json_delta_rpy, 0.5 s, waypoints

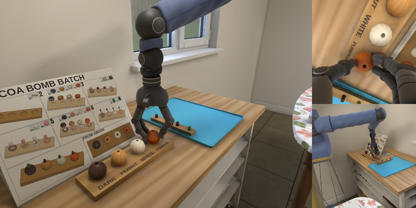R 683 103 59, 0 0 -100, 79 61 0, 38, tips 0 -31 177, 15 29 178, -15 30 178. Base. Camera 173 450 415, 76 -54 -37, -58 -81 -1

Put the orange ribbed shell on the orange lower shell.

{"arm": {"position": {"x": -0.1, "y": -0.2, "z": -3.6}, "rotation": {"roll": 0.1, "pitch": -0.1, "yaw": 0.0}, "grip": 0.31, "thumb": {"thumb_x": 0.0, "thumb_y": -5.0, "thumb_z": 0.1}, "index": {"index_x": 0.0, "index_y": 4.8, "index_z": 0.1}, "middle": {"middle_x": 0.0, "middle_y": 4.7, "middle_z": 0.1}}, "base": {"forward": 0.5, "left": 0.1, "turn_left": 0.0}}
